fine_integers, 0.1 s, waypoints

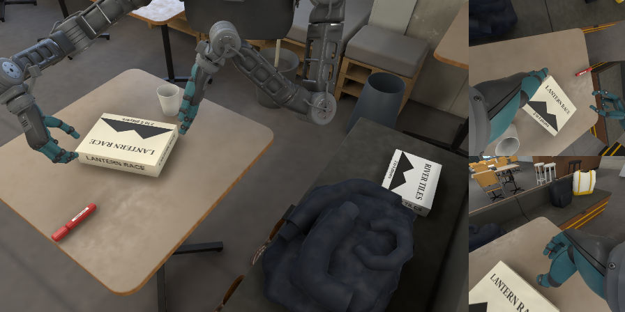R 512 -347 844, -34 52 -78, 94 27 -23, 46, tips 15 17 124, 24 78 125, 6 77 126, -10 40 66. L 358 -140 913, 8 -94 -32, -39 -32 86, 29, tips 55 -104 74, 27 -144 97, 4 -153 102, -18 -145 97. Base. Camera 1094 186 1507, -68 -13 -72, -19 98 0
51160,-34745,84377,-15763,-19257,-2575,4566,1524,1670,12425,2366,7753,12520,603,7718,12564,-1024,4036,6627,35821,-13988,91275,18806,-3305,3507,2910,5538,-10426,7406,2677,-14372,9665,403,-15300,10228,-1784,-14459,9748,0,0,0

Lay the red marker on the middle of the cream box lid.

57071,-33180,83443,-12488,-24789,-1583,4647,1535,1586,12421,2384,7695,12544,600,7717,12549,-983,4015,6617,35870,-13241,92403,18801,-3411,3481,2864,5513,-10419,7427,2652,-14314,9744,405,-15315,10220,-1782,-14376,9835,16,-4,-1
